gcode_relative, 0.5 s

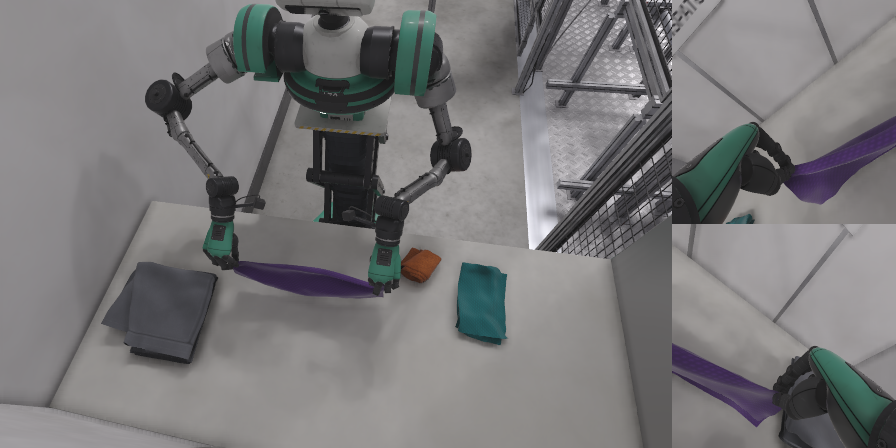R 513 -214 1013, 14 1 -99, 99 0 14, 0, tips 16 36 125, 22 50 125, 9 51 125, -13 48 123, -28 49 109. L 511 183 1013, 13 0 -99, -99 0 -13, 0, tips 12 -41 123, 20 -42 122, 9 -53 126, -12 -47 122, -28 -49 109. Base. Camera 855 219 1950, -47 -16 -87, -20 98 -8

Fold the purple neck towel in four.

T1 G91 G1 X7.3 Y-4.2 Z-4.7 A-0.3 B-1.2 C0.5 S0.0
T2 G91 G1 X6.9 Y3.8 Z-5.5 A0.0 B-1.7 C0.5 S0.0
